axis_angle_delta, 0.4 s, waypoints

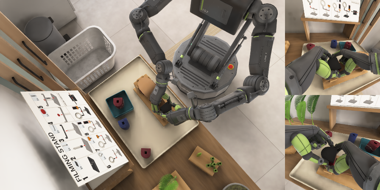R 627 73 80, 14 56 -82, 97 -24 0, 42, tips 15 17 124, 24 74 125, 6 74 125, -10 43 56, -22 42 51. L 629 83 119, -19 -68 -71, -96 27 -1, 28, tips 15 -17 124, 14 -75 125, 6 -45 63, -10 -43 56, -22 -42 50. Camera 872 275 1267, -19 -27 -94, -60 79 -11

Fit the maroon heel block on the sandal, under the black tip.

right position: 0.0 0.0 -0.1; rotation: -0.04 -0.96 0.29 0.1; gripper: 2.7; thumb: 0.2 3.2 -0.9; index: -0.1 -1.6 -0.4; middle: -0.1 -1.7 -0.6; ring: 0.0 0.0 0.0; little: 0.0 0.0 0.0
left position: 0.0 0.1 -0.8; rotation: 0.93 0.36 -0.03 0.2; gripper: 1.3; thumb: 0.1 -3.3 -1.0; index: 0.6 3.1 -1.0; middle: 0.0 0.1 0.0; ring: 0.0 0.0 0.0; little: 0.0 0.0 0.0
